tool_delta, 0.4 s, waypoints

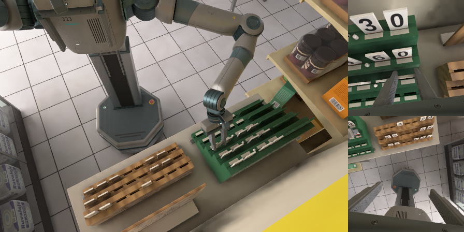R -253 507 477, 0 100 0, -99 0 -14, 128. L 216 960 314, 21 90 -38, -88 0 -48, 43. Base. Camera 1150, 1 90 43, 100 -1 0

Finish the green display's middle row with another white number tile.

R500500500500500500500 L496500505500500500490 B500499500
